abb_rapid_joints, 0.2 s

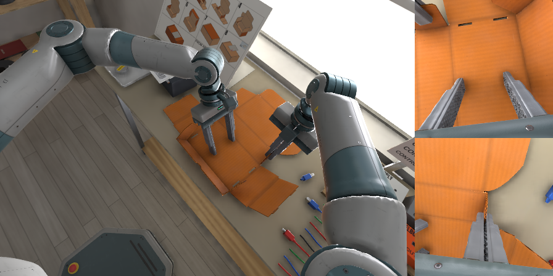R joints 107 6 -118 50 -55 89 40, 736 -73 48, -14 0 -99, -5 -100 1, 2. L joints 91 31 -86 89 105 -73 -36, 658 55 19, -2 -43 -90, -100 5 0, 69. Torso joints 607. Base. Camera 389 -88 601, 37 29 -88, 74 -67 9
T_ROB_R: MoveAbsJ [107.3,6.1,-118.2,49.9,-55.0,88.5,39.9], vmax, fine, tool0;
T_ROB_R: g_MoveTo 1.9;
T_ROB_L: MoveAbsJ [90.9,31.0,-86.3,89.0,105.2,-73.3,-36.5], vmax, fine, tool0;
T_ROB_L: g_MoveTo 68.5;
Set_torso [606.5];
Set_base [0.0,0.0,0.0];

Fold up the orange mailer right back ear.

T_ROB_R: MoveAbsJ [114.1,11.4,-121.6,69.4,-60.3,73.8,50.8], vmax, fine, tool0;
T_ROB_R: g_MoveTo 0.4;
T_ROB_L: MoveAbsJ [90.4,30.9,-86.6,88.9,104.7,-73.0,-36.6], vmax, fine, tool0;
T_ROB_L: g_MoveTo 68.4;
Set_torso [604.8];
